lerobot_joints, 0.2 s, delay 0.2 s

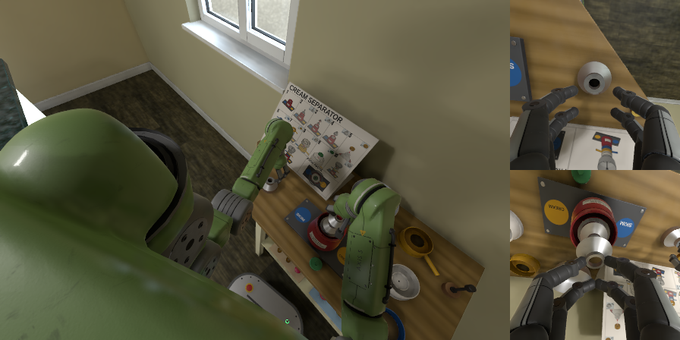R joints -28 -28 67 81 128 127 68, 461 -26 968, 33 5 -94, -5 100 4, 23, tips 18 -19 147, 18 21 147, -18 6 142, -18 -6 142. L joints 10 -4 51 53 44 -125 -63, 519 274 849, 0 0 -100, 12 99 0, 50, tips 18 34 147, 18 -33 147, -18 -33 146, -18 33 147. Torso joints 751. Base. Camera 89 44 1586, 44 34 -83, 61 -79 0
{"right_j1.pos": -28.1, "right_j2.pos": -28.3, "right_j3.pos": 67.5, "right_j4.pos": 81.2, "right_j5.pos": 128.1, "right_j6.pos": 127.3, "right_j7.pos": 68.0, "right_grip.pos": 18, "right_thumb_x.pos": 18.3, "right_thumb_y.pos": -18.7, "right_thumb_z.pos": 146.7, "right_index_x.pos": 18.4, "right_index_y.pos": 20.6, "right_index_z.pos": 147.1, "right_middle_x.pos": -18.4, "right_middle_y.pos": 5.7, "right_middle_z.pos": 142.5, "right_ring_x.pos": -18.4, "right_ring_y.pos": -6.0, "right_ring_z.pos": 142.4, "left_j1.pos": 9.9, "left_j2.pos": -3.8, "left_j3.pos": 50.9, "left_j4.pos": 53.3, "left_j5.pos": 43.7, "left_j6.pos": -124.6, "left_j7.pos": -62.9, "left_grip.pos": 40, "left_thumb_x.pos": 18.4, "left_thumb_y.pos": 33.5, "left_thumb_z.pos": 146.6, "left_index_x.pos": 18.4, "left_index_y.pos": -32.9, "left_index_z.pos": 146.7, "left_middle_x.pos": -18.4, "left_middle_y.pos": -33.3, "left_middle_z.pos": 146.2, "left_ring_x.pos": -18.4, "left_ring_y.pos": 33.3, "left_ring_z.pos": 146.7, "t1.pos": 751.4, "forward.pos": 0.0, "left.pos": 0.0, "turn_left.pos": 0.0}

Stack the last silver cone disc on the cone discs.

{"right_j1.pos": -28.0, "right_j2.pos": -27.2, "right_j3.pos": 59.7, "right_j4.pos": 82.8, "right_j5.pos": 133.3, "right_j6.pos": 119.0, "right_j7.pos": 73.6, "right_grip.pos": 7, "right_thumb_x.pos": 18.3, "right_thumb_y.pos": -3.0, "right_thumb_z.pos": 140.1, "right_index_x.pos": 18.4, "right_index_y.pos": -3.3, "right_index_z.pos": 137.2, "right_middle_x.pos": -18.4, "right_middle_y.pos": -1.9, "right_middle_z.pos": 138.7, "right_ring_x.pos": -18.4, "right_ring_y.pos": 1.6, "right_ring_z.pos": 138.7, "left_j1.pos": 9.8, "left_j2.pos": -3.8, "left_j3.pos": 50.9, "left_j4.pos": 53.3, "left_j5.pos": 43.7, "left_j6.pos": -124.6, "left_j7.pos": -62.9, "left_grip.pos": 40, "left_thumb_x.pos": 18.4, "left_thumb_y.pos": 33.7, "left_thumb_z.pos": 146.6, "left_index_x.pos": 18.4, "left_index_y.pos": -33.8, "left_index_z.pos": 146.8, "left_middle_x.pos": -18.4, "left_middle_y.pos": -33.6, "left_middle_z.pos": 146.2, "left_ring_x.pos": -18.4, "left_ring_y.pos": 33.6, "left_ring_z.pos": 146.7, "t1.pos": 751.5, "forward.pos": 0.0, "left.pos": 0.1, "turn_left.pos": 0.0}
